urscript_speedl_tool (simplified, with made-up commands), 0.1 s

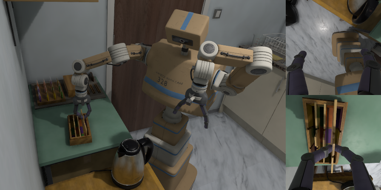R -251 834 1015, 4 100 -2, 93 -3 36, 0, tips 0 -8 145, 0 7 146. L 268 599 776, 0 100 0, -83 0 55, 126, tips 0 75 146, 0 -74 147. Base. Camera 937, 6 54 84, 99 -10 0

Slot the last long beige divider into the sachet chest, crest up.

right: speedl(in_tool([0.006, -0.024, 0.011, 0.01, -0.01, 0.43]), a=5)
right: rq_move(255)
right: set_thumb([0.000, 0.000, 0.000])
right: set_index([0.000, 0.000, 0.000])
left: speedl(in_tool([0.000, 0.000, 0.000, 0.00, 0.00, 0.00]), a=5)
left: rq_move(0)
left: set_thumb([0.000, 0.000, 0.000])
left: set_index([0.000, 0.000, 0.000])
set_base([0.000, 0.000, 0.00])
